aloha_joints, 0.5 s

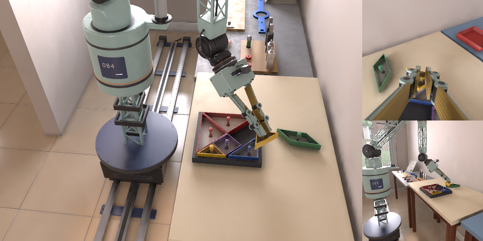R joints -56 48 132 8 -49 -1, 513 660 129, 51 57 -64, 76 -65 1, 14. Torso joints 187. Camera 1414 556 1015, -71 -14 -69, -16 99 -4
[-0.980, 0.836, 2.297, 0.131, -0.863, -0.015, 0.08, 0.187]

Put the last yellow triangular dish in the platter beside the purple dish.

[-0.776, 0.830, 2.353, -0.462, -0.904, -0.029, 0.00, 0.187]
